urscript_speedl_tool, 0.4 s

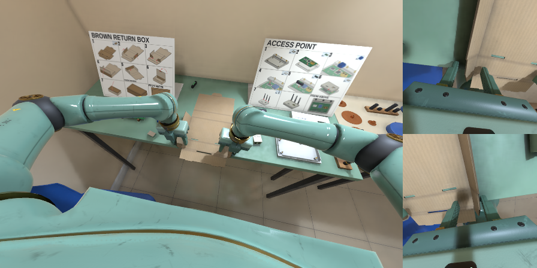R 110 509 246, -12 99 2, 97 12 -20, 48. L -96 509 290, 11 99 -3, 97 -12 -22, 50. Base. Camera 1351, 0 84 54, 100 0 0

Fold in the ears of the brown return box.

speedl(in_tool([0.000, 0.015, -0.003, 0.00, 0.00, 0.02]), a=5) # right
rq_move(143) # right
speedl(in_tool([0.003, 0.015, 0.002, 0.00, 0.00, 0.02]), a=5) # left
rq_move(140) # left
set_base([0.000, 0.000, 0.000])
